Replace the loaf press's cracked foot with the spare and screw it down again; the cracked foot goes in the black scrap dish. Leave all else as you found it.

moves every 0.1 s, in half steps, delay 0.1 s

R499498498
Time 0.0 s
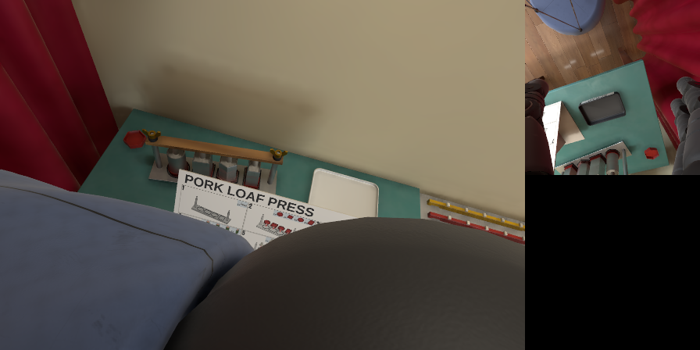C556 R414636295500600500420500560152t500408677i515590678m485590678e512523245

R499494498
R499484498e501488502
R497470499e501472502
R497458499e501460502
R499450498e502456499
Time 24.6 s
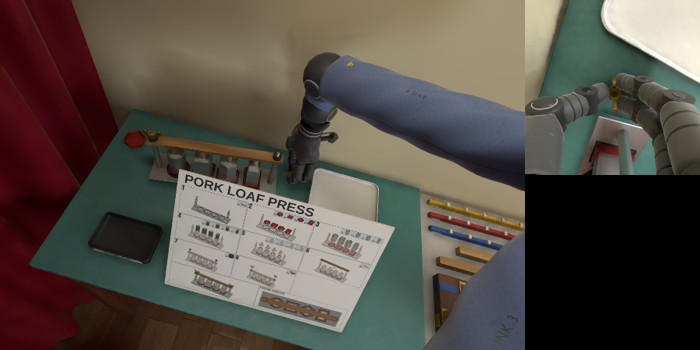C556 R551690380500600500517500401006t500485676i515512678m485515678e601560293

hold
R499498498
R498502497
R498506497
R497506499
R497506499
R497506499
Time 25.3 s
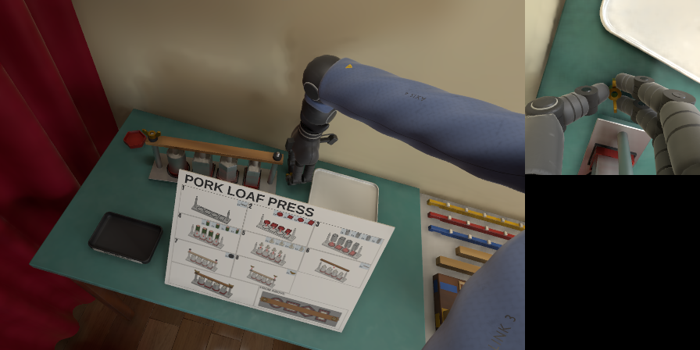C556 R551692380500600500517500401006t500485676i515512678m485515678e600561293

R499504498
R499496498t500508497i500496499m500491497
R497496499
hold
Ri500495498m500490497
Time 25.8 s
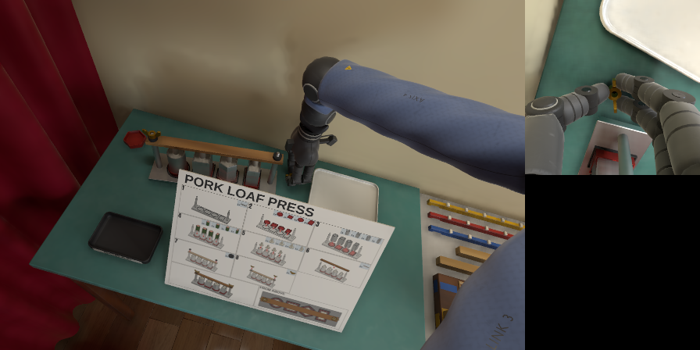C556 R550692380500600500517500401006t500485676i515512678m485515678e600562294

hold
hold
Rt500507497i500496498m500492497
Rt500503499i500499500m500497499
Rt500499500i500501500m500501500
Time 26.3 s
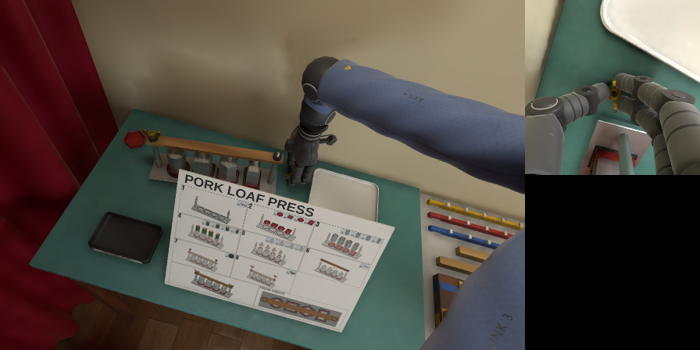C556 R550692380500600500517500401006t500485676i515511678m485515678e600562294

Rt500498500i500502500m500502500
Rt500497500i500503500m500503500
Rt500496500i500504500m500505500
Rt500493500i500509500m500509500
Rt500495500i500508500m500509500
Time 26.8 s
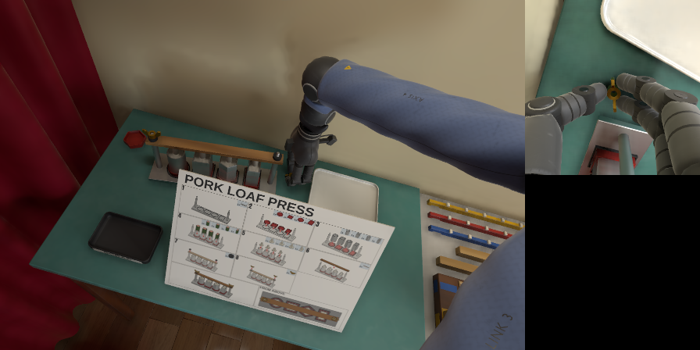C556 R550692380500600500517500401012t500481676i515515678m485517678e600562294

Ri500507500m500508500
Rt500499500
R497496499t500497500i500504500m500505500
R497480499t500491500i500509500m500511499
R497458499m500507500
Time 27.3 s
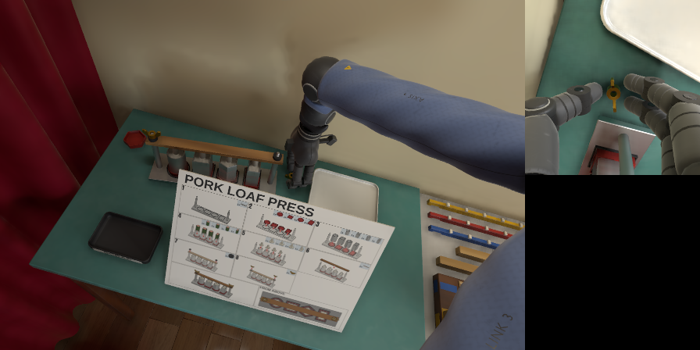C556 R550692380500600500517500401029t500474676i515524678m485528678e600561293

R496430498m500503500
R494412497m500498500
R490398499m500498500e493452488
R487394498e487448489
R479394500498502501500e483448491
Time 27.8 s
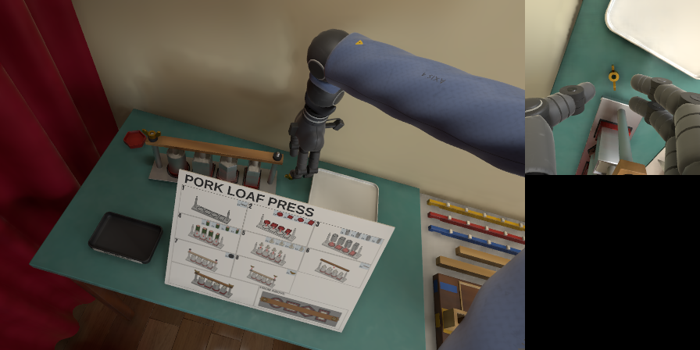C556 R549671380500600501517501401042t500467676i515532678m485532678e600549289

R469398499
R446416498499504498500
R420442497499506498500
R401468499499508498500e448474534
R393484499500508500500e436462537
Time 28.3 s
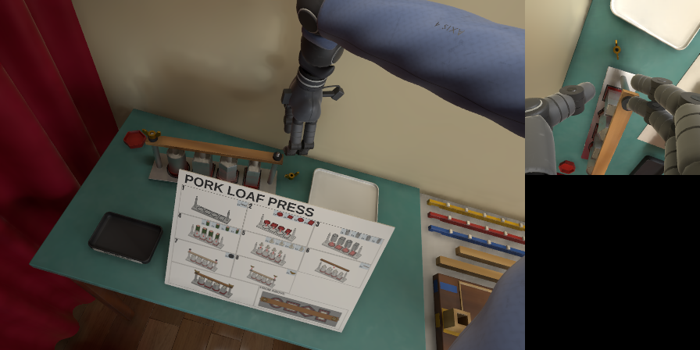C556 R538651380500600501514501401042t500467676i515532678m485532678e595540290

R391492498500508500500e437472538
R392492497498508501500e442490540
R392494497498508501500e446502542
R393492499501508502500e445504541
R391492498501508502500e442504540
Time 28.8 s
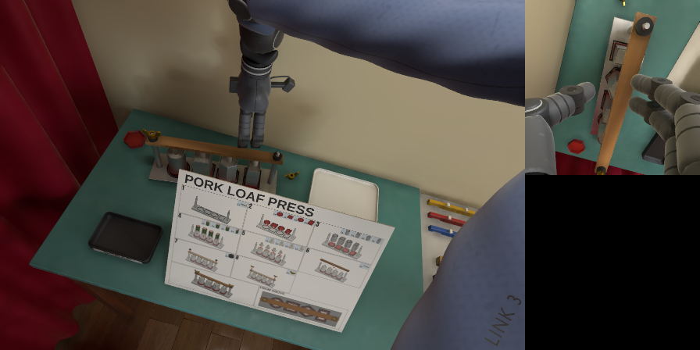C556 R511649380501600500506500400042t500467676i515532678m485532678e578534300

R391492498500508500500e438504540
R391490498500508500500e435502539
R391492498500508500500e434504538
R392494497501508502500e431506537
R392494497501508502500e419484528
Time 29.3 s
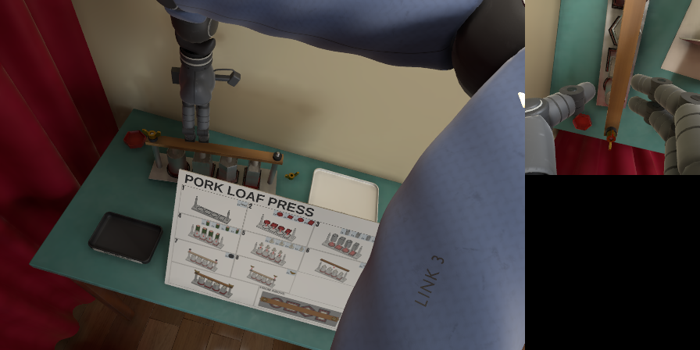C556 R482647380501600500499500400042t500467676i515532678m485532678e560533310

R397492497501508502500e415476521
R406492496500508500500e425490522
R425498497e446506522
R444498499501504502500e462510517
R469498499
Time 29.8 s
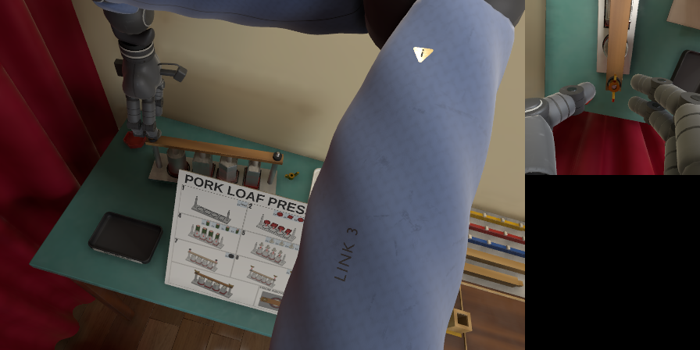C556 R457647380501600500492500400042t500467676i515532678m485532678e540529316

hold
hold
hold
R496498498
hold
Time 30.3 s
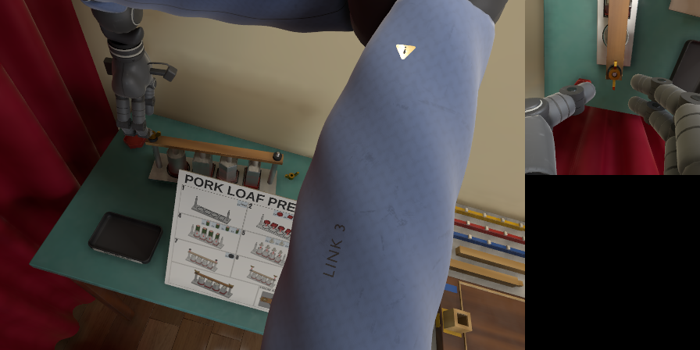C556 R453647380500600501491501400042t500467676i515532678m485532678e538530317

hold
R498498497
hold
hold
R505502476
R514506453
